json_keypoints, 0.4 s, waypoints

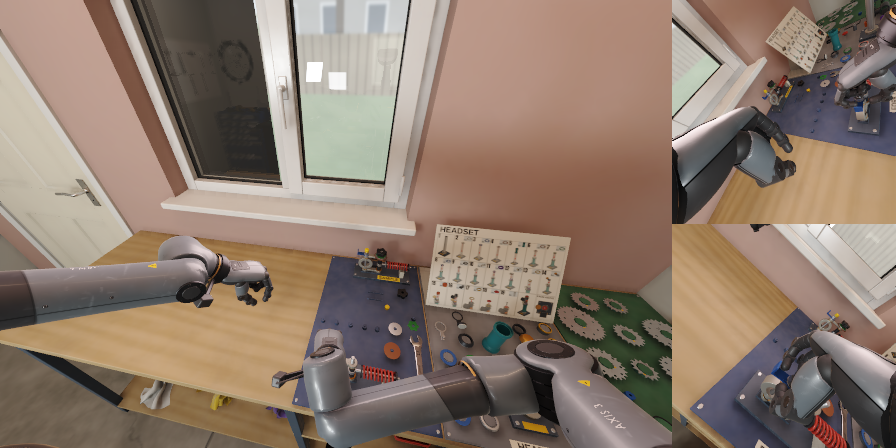R 397 85 111, 1 0 -100, 99 11 1, 10, tips 20 28 107, 26 65 109, 6 44 74, -13 41 66. L 470 271 230, 0 -1 -100, -73 68 -1, 3, tips 17 -32 123, 25 -60 125, 6 -44 75, -13 -40 66. Base. Camera 139 18 729, 80 12 -58, 15 -99 0
{"right": {"points": [395.9, 84.2, 231.4, 381.8, 83.2, 111.3, 411.5, 86.3, 111.5], "thumb": [20.3, 28.0, 107.1], "index": [25.6, 65.0, 108.5], "middle": [5.6, 43.7, 74.5], "ring": [-13.1, 40.6, 66.3]}, "left": {"points": [469.5, 272.6, 349.8, 461.3, 279.0, 229.7, 478.2, 263.3, 229.9], "thumb": [17.0, -32.4, 123.2], "index": [24.7, -60.2, 124.6], "middle": [5.6, -43.9, 74.6], "ring": [-13.1, -40.0, 66.4]}, "base": [0.0, 0.0, 0.000]}

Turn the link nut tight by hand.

{"right": {"points": [397.8, 59.2, 231.2, 384.2, 58.6, 111.0, 413.6, 61.7, 111.3], "thumb": [17.2, 28.1, 107.2], "index": [25.5, 65.1, 108.5], "middle": [5.6, 44.0, 73.7], "ring": [-13.4, 40.6, 65.8]}, "left": {"points": [469.1, 267.4, 351.8, 460.9, 274.3, 231.7, 477.8, 258.6, 231.9], "thumb": [17.1, -32.8, 123.4], "index": [25.1, -60.2, 124.7], "middle": [5.6, -43.9, 74.7], "ring": [-13.2, -40.2, 66.1]}}
